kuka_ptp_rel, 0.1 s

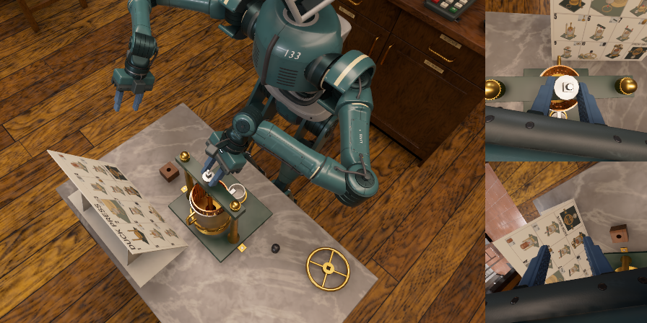R joints 91 58 -82 115 -111 82 159, 511 -241 269, 49 -1 -87, -85 20 -49, 50. L joints 88 43 -76 118 -113 86 60, 492 123 288, 52 -12 -85, -22 -98 0, 33. Torso joints 398. Base. Camera 782 502 1178, -38 -34 -86, -72 70 4

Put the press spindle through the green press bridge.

L: PTP_REL {A1 -0.06, A2 0.01, A3 -0.04, A4 0.00, A5 -0.07, A6 -0.05, A7 0.00}
L: GRIP(49.0)
